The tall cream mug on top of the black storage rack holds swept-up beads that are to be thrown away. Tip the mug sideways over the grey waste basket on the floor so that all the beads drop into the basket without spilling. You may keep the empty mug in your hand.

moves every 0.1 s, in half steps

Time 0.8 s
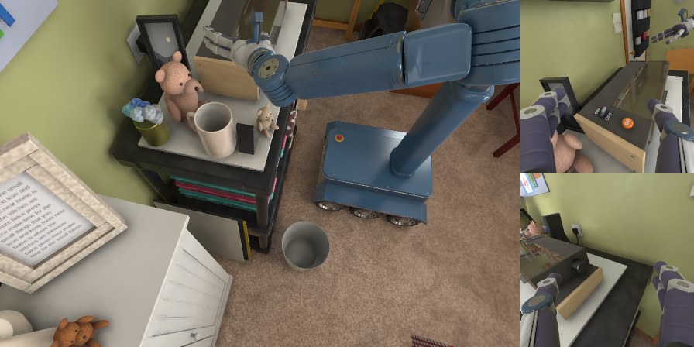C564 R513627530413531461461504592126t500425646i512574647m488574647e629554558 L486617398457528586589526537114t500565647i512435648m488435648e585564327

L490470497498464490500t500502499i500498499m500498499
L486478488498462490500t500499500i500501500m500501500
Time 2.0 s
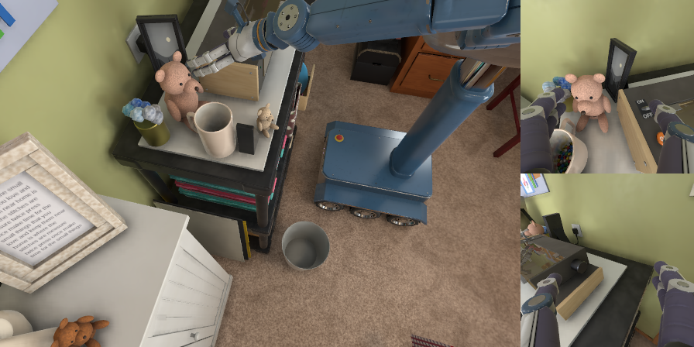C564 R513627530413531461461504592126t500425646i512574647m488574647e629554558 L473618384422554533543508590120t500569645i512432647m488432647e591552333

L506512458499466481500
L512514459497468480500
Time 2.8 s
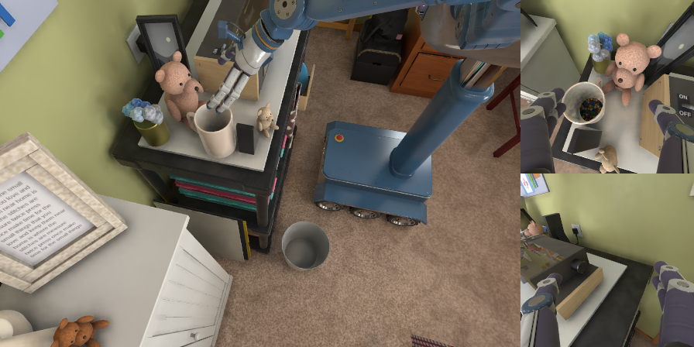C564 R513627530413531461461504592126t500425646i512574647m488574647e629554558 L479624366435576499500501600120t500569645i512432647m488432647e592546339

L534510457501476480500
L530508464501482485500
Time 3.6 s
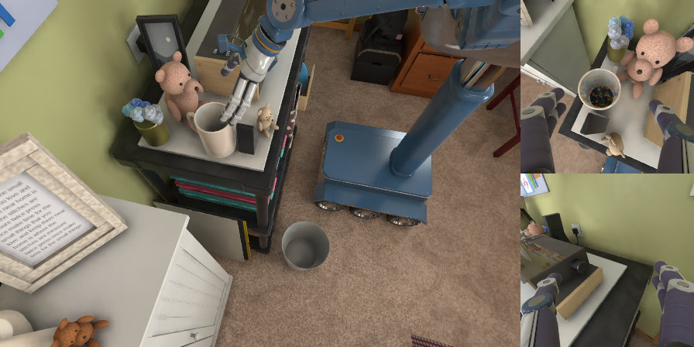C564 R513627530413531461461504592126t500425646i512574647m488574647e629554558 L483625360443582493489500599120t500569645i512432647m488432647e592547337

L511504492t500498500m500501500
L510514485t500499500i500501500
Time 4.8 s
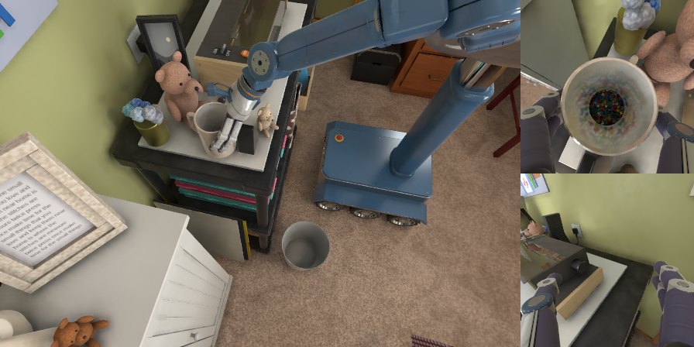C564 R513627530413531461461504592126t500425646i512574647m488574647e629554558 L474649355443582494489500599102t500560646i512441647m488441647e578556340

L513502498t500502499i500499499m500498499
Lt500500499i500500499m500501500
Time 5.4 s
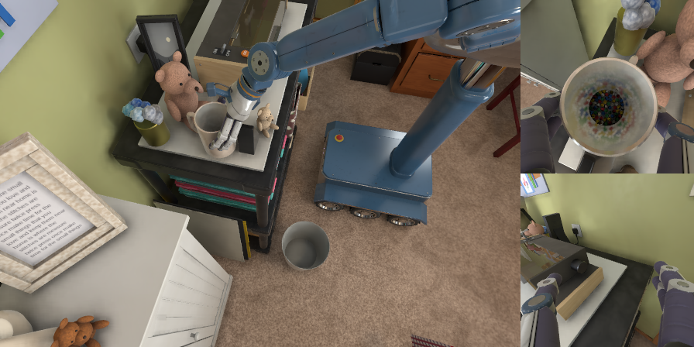C564 R513627530413531461461504592126t500425646i512574647m488574647e629554558 L474649355443582494489500599092t500555646i512446647m488447646e578556340

Li500505500m500506500
Lt500498500i500505500m500506500
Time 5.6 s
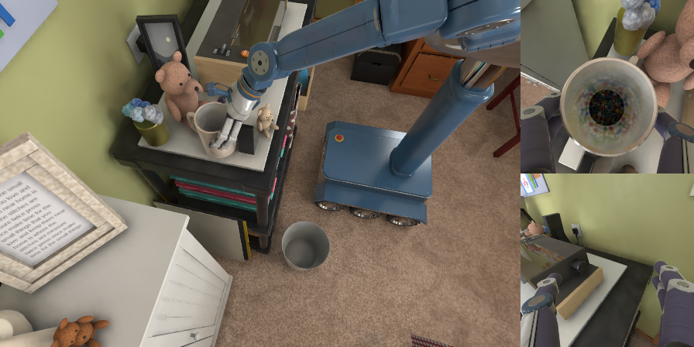C564 R513627530413531461461504592126t500425646i512574647m488574647e629554558 L474649355443582494489500599088t500554645i512449646m488450646e578556340

Lt500497500i500505500m500501500
Lt500502500i500505500
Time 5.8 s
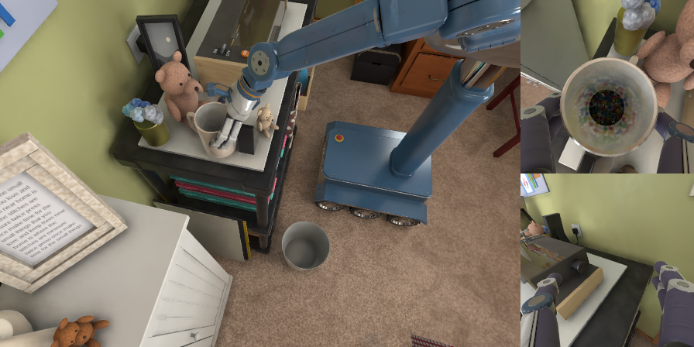C564 R513627530413531461461504592126t500425646i512574647m488574647e629554558 L474649355443582494489500599086t500553645i512450646m488450646e578556340

Lt500500501i500501500m500502500
Lt500486500i500510500m500512500
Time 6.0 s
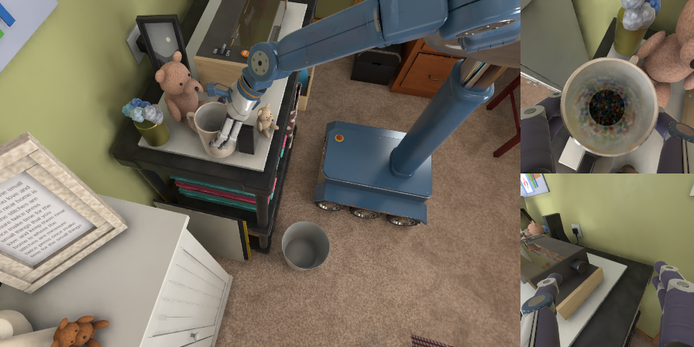C564 R513627530413531461461504592126t500425646i512574647m488574647e629554558 L474649355443582494489500599087t500554646i512451646m488450646e578556340

Lt500473498i500520499m500521499
Lt500466495i500526497m500527497
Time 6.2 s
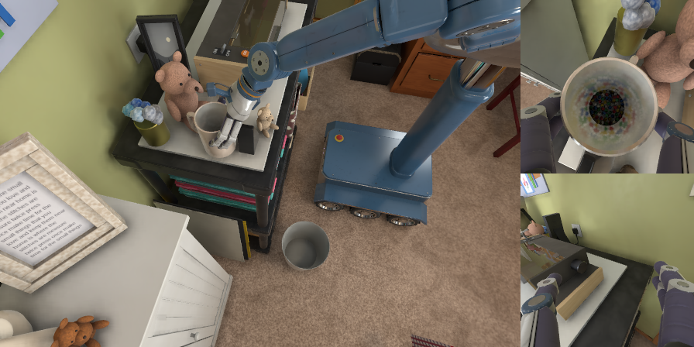C564 R513627530413531461461504592126t500425646i512574647m488574647e629554558 L474649355443582494489500599083t500552646i512452647m488452646e578556340

hold
Lt500466495i500527497m500528497
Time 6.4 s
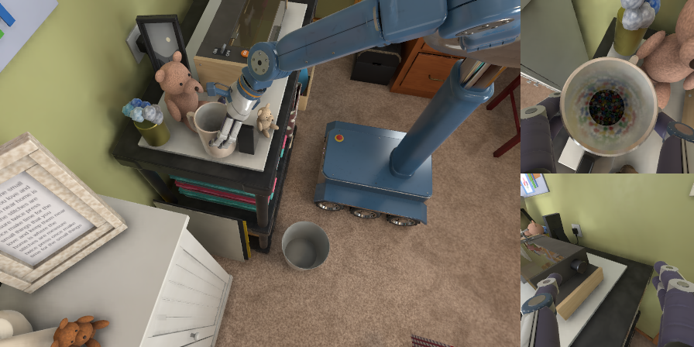C564 R513627530413531461461504592126t500425646i512574647m488574647e629554558 L474649355443582494489500599082t500551646i512452646m488452646e578556340

hold
hold
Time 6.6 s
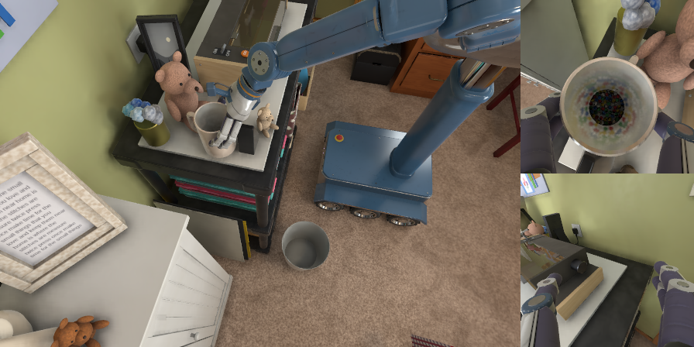C564 R513627530413531461461504592126t500425646i512574647m488574647e629554558 L474649355443582494489500599082t500551646i512452646m488452646e578556340

hold
hold
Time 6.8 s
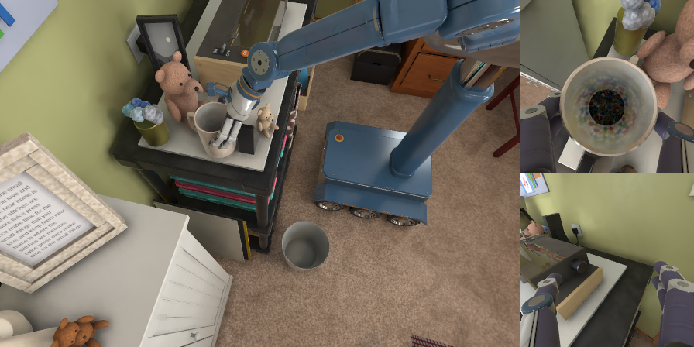C564 R513627530413531461461504592126t500425646i512574647m488574647e629554558 L474649355443582493489500599082t500551646i512452646m488452646e578556340

L516500495
L516498495
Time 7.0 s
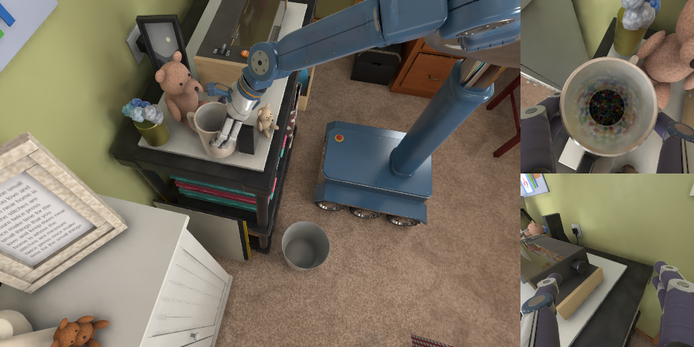C564 R513627530413531461461504592126t500425646i512574647m488574647e629554558 L474649355443582493489500599082t500551646i512452646m488452646e578556340

L516498495
hold
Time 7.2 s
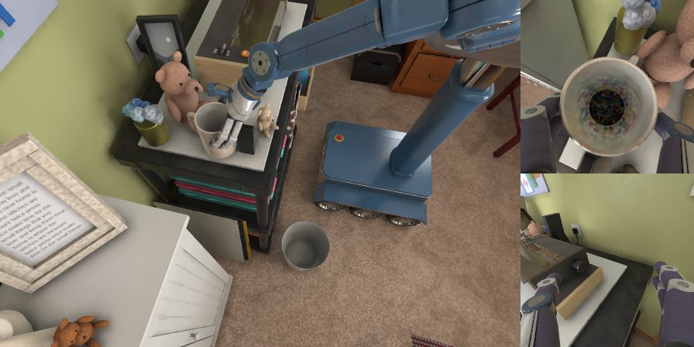C564 R513627530413531461461504592126t500425646i512574647m488574647e629554558 L474649355443582494489500599082t500551646i512452646m488452646e578556339

hold
hold
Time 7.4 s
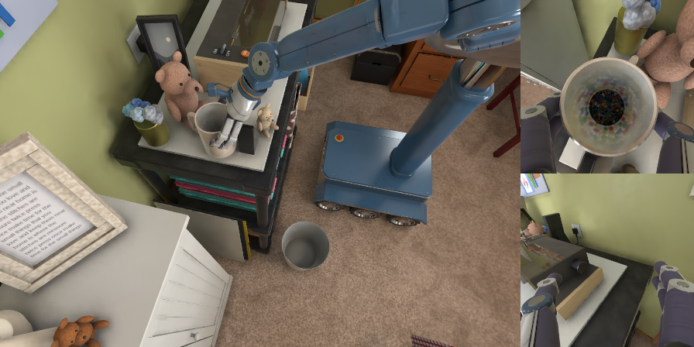C564 R513627530413531461461504592126t500425646i512574647m488574647e629554558 L474649355443582494489500599082t500551646i512452646m488452646e578556339

L515488497
R506498505 L515474497
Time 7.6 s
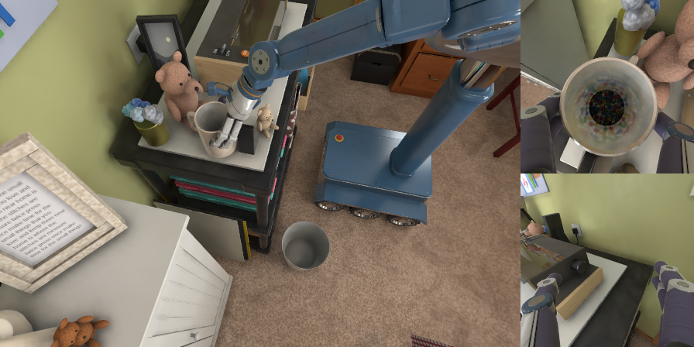C564 R513627530413531461461504592126t500425646i512574647m488574647e629554558 L474648355443582493489500599082t500551646i512452646m488452646e578556339

L514452496
L513432493500498500500
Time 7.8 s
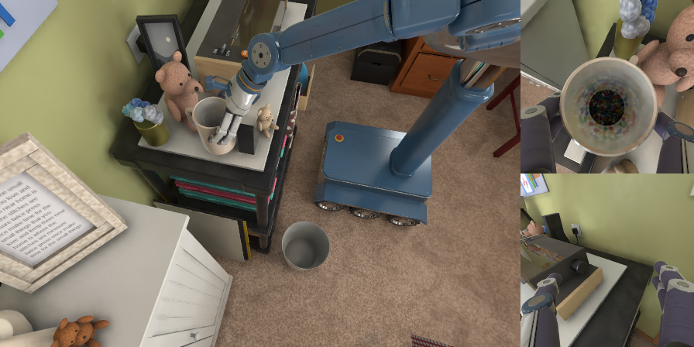C564 R512627530413531461461504592126t500425646i512574647m488574647e628554558 L474642355443582493489500599082t500551646i512452646m488452646e580554339

L508414481499490502500
R506498505 L502408467499480502500
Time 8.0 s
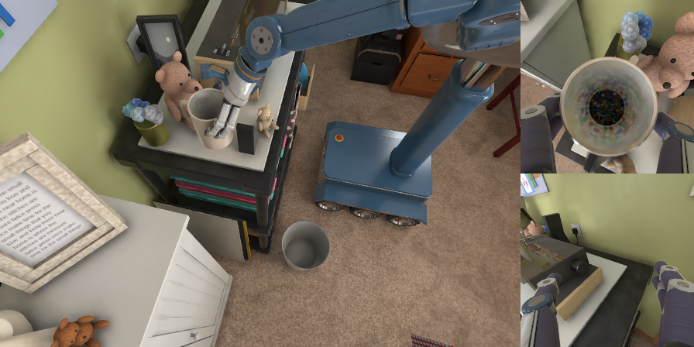C564 R512627530413531461461504592126t500425646i512574647m488574647e628554558 L473633352443582491484500599082t500551646i512452646m488452646e583552339

L499420450499470502500
L501438437500464500500
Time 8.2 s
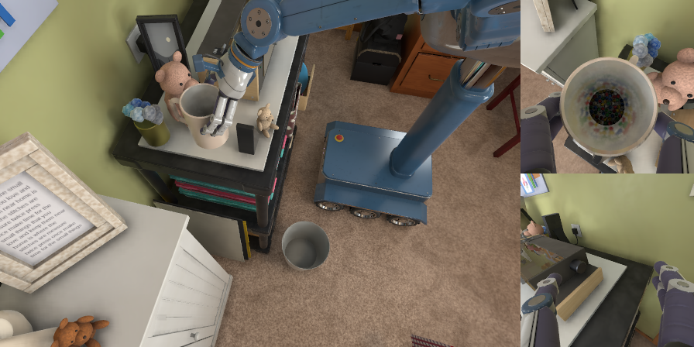C564 R512627530413531461461504592126t500425646i512574647m488574647e628554557 L472625347444581484472500596082t500551646i512452646m488452646e585549340

R507498504500500500500 L508460434500462500500
R507498504 L516470431500462500500
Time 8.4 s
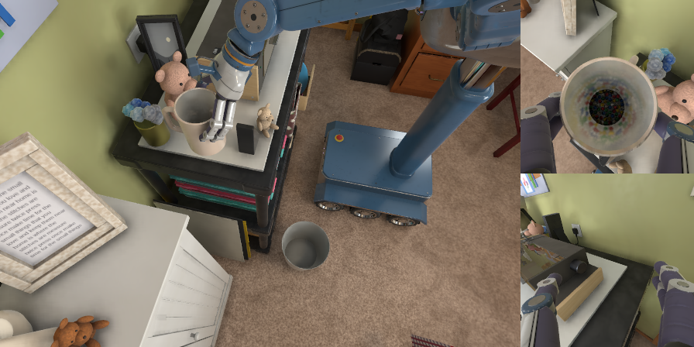C564 R512628530413531461460504592126t500425646i512574647m488574647e628554557 L472621339447582476459500591082t500551646i512452646m488452646e585549341

R506498505 L525484432500462500500
R506498505500500500500 L530490434500462500500
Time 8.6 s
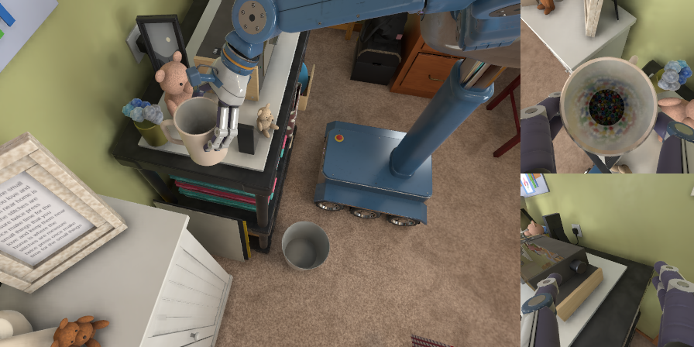C564 R512628530413531461460504592126t500425646i512574647m488574647e627554557 L474620332451582470447499585082t500551646i512452646m488452646e585549340

R504498505 L534498434500462500500
R503498506 L540504437500462500500
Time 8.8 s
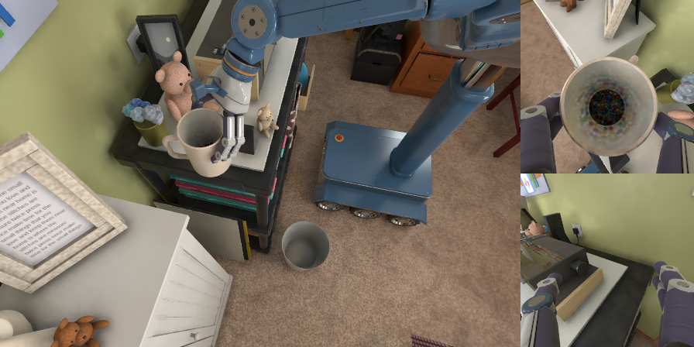C564 R511628530414531460459505591126t500425646i512574647m488574647e627554557 L476620326455582464436499577082t500551646i512452646m488452646e586551338

R503498506500500500500 L544508437498460499500
R503498506 L548512439499460497500
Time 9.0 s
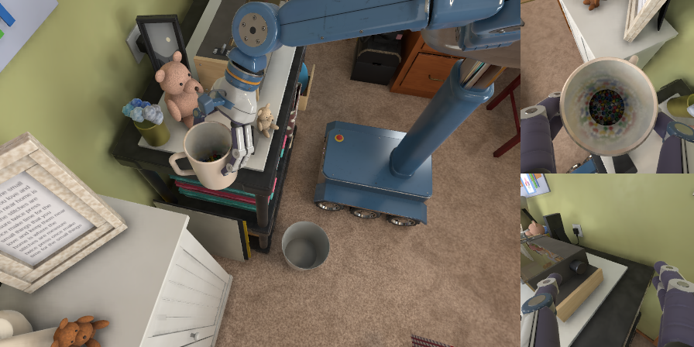C564 R511628530414531460459505591126t500425646i512574647m488574647e626554557 L480622319461582457425499566082t500551646i512452646m488452646e586552336

R503498506501500498500 L551516446501462498500
L554520449501462498500
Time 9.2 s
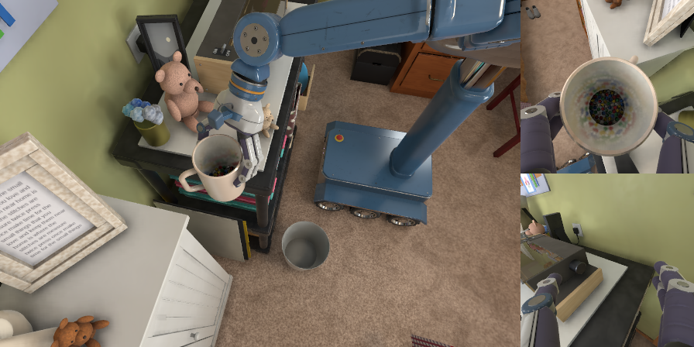C564 R510628530414531459459505591126t500425646i512574647m488574647e625554556 L485624314468582453417499555082t500551646i512452646m488452646e587554333

R504498505500500500500 L556524453499462497500
R503498506 L557528456498460499500
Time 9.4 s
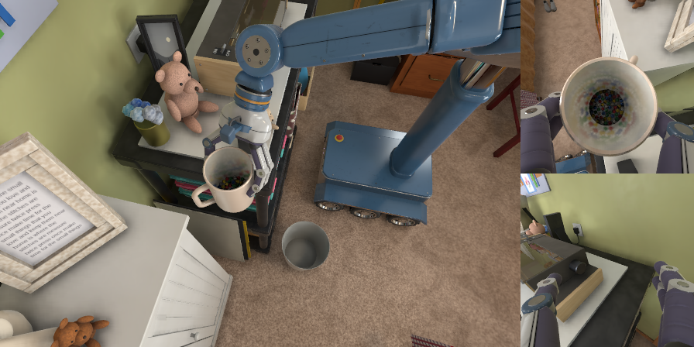C564 R510628530414531459458505591126t500425646i512574647m488574647e625553556 L489627309475582449410499543082t500551646i512452646m488452646e587557331

R503498506500498500500 L560530459500460500500
R503498506 L564534464500460500500
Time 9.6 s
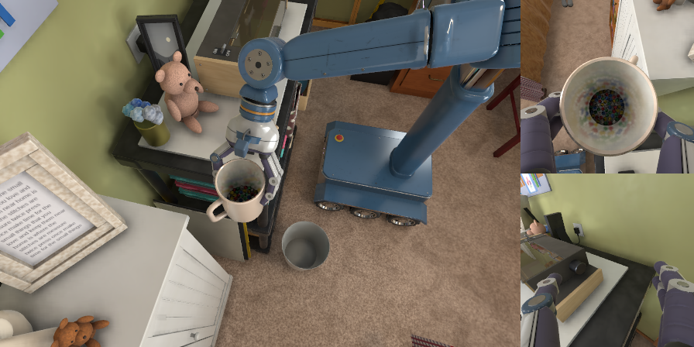C564 R509628530415531458457505590126t500425646i512574647m488574647e624553556 L495631305482582446404499529082t500551646i512452646m488452646e588560329

R502498505 L566536469499462497500
R502498505498500499500 L569540473499462497500
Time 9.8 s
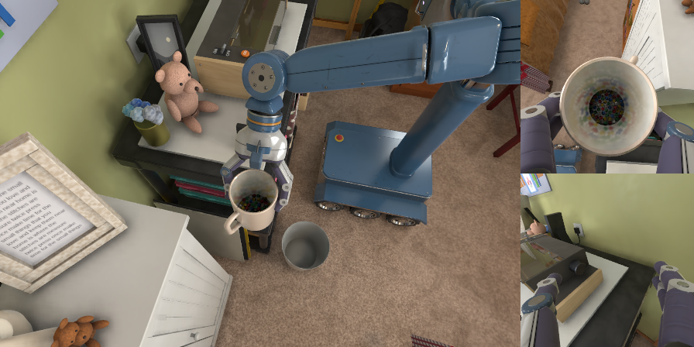C564 R509628530415531458457505590126t500425646i512574647m488574647e623553555 L501635302490582444401499516082t500551646i512452646m488452646e589563326

R501500507498498499500 L569542480499462497500
L573546486499462497500
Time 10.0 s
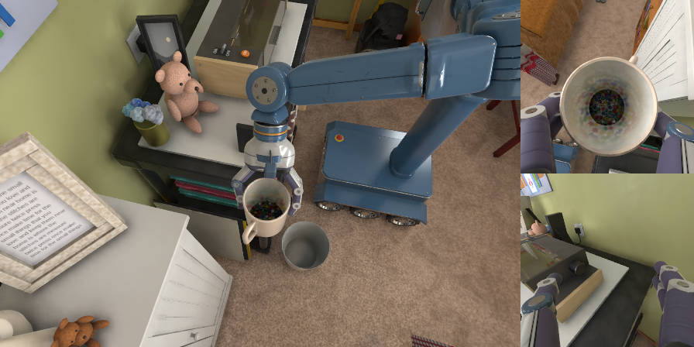C564 R508628530416531456456506589126t500425646i512574647m488574647e622553555 L507641301499582443400499501082t500551646i512452646m488452646e589566323

R503498506500500500500 L576552493497462496500
R501498507500498500500 L581558497496460498500
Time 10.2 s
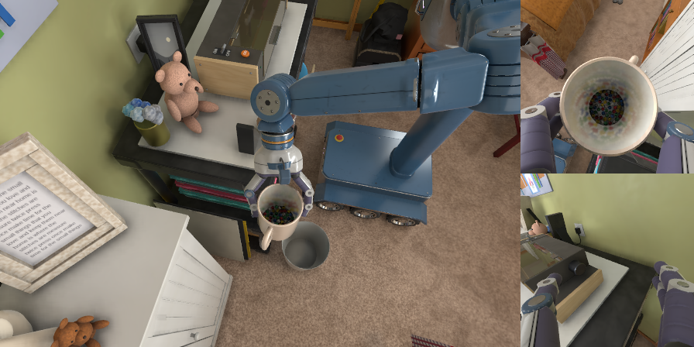C564 R508628531416531456455506589126t500425646i512574647m488574647e622554555 L513647301507582443401500487082t500551646i512452646m488452646e589570321

R501498507 L582562507497464496500
R502498505501500498500 L586568516497466496500
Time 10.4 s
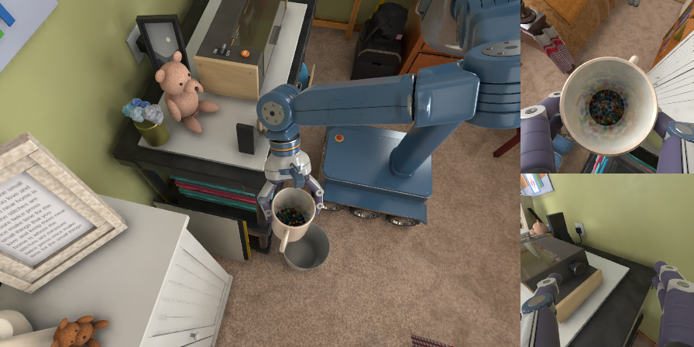C564 R507628531417532455454506589126t500425646i512574647m488574647e621554554 L521655303515581444403500474082t500551646i512452646m488452646e590574319

R502498505501500498500 L585570522497470496500
R502498505500498500500 L581570527500476496500
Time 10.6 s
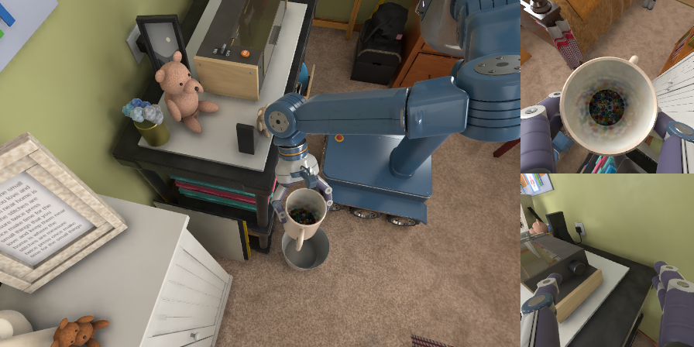C564 R507628531417532454454506588126t500425646i512574647m488574647e620553554 L528664306521581445407500464082t500551646i512452646m488452646e590579317

R502498505 L576572531500484496500
R503498508 L574576535499490497500
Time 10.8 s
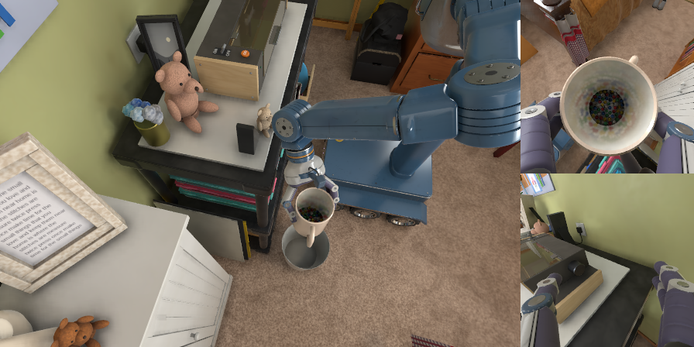C564 R506628531417532454453506588126t500425646i512574647m488574647e619554553 L534673310525580446409501460082t500551646i512452646m488452646e589582317

R503498506498500499500 L567576531499500497500
R503498506 L562580528500510500500
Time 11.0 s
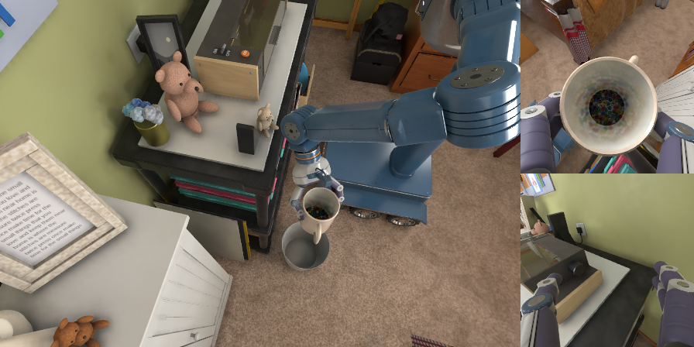C564 R506628531418532453452507588126t500425646i512574647m488574647e619554553 L540683314524580445408501461082t500551646i512452646m488452646e587584317

R503498506501498498500 L550582522502522501500
R502498505 L542582515504532502500
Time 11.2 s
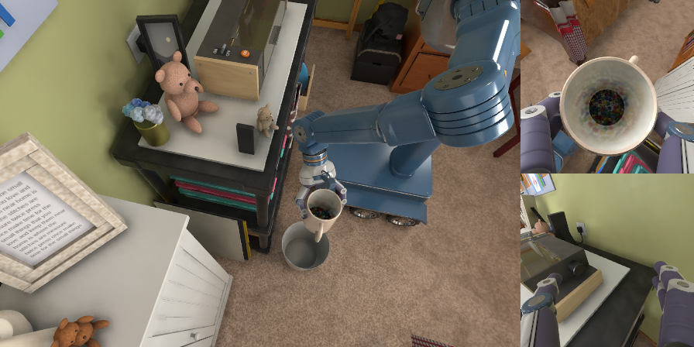C564 R505628532418533452452507587126t500425646i512574647m488574647e618554553 L543693317518580443405500470082t500551646i512452646m488452646e584585319

L530574507501536503500
R504498505 L521566502501536503500
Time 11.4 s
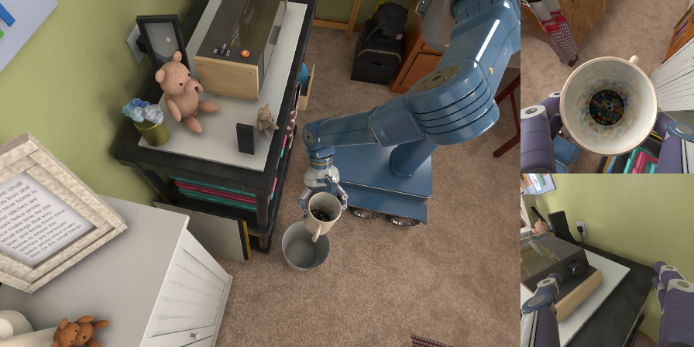C564 R505628531419533452451507587126t500425646i512574647m488574647e618554553 L545702318509580441401499483082t500551646i512452646m488452646e580587321

R503496506500500500500 L513558500502538501500
R502498505 L510554498503538499500
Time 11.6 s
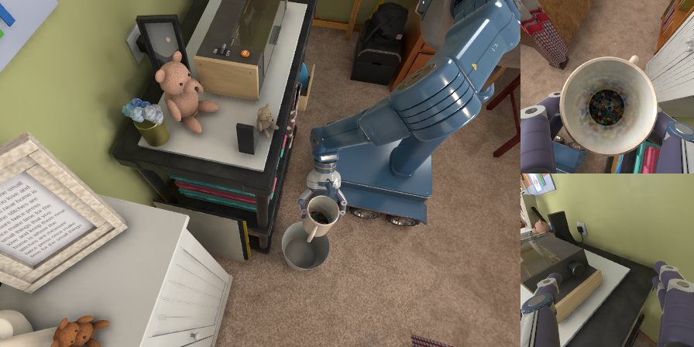C564 R505628532419533452451507587126t500425646i512574647m488574647e617554553 L545709319500581441400499498082t500551646i512452646m488452646e575589324

R502498505500500500500 L509552496503538499500
L507552495503536499500
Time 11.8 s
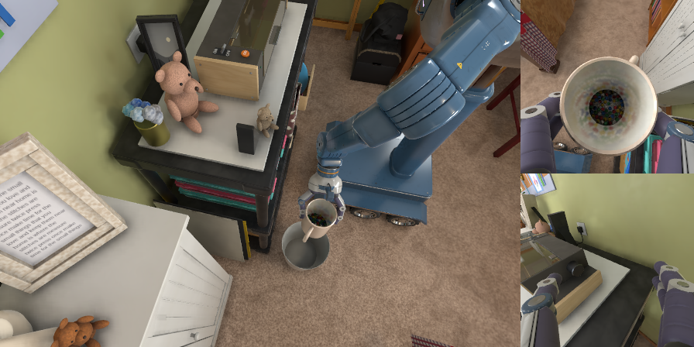C564 R504628532419532451451507587126t500425646i512574647m488574647e617554552 L545716319492581442401499512082t500551646i512452646m488452646e571591327

R505498503500500500500 L505552496503536499500
L505552496501538498500
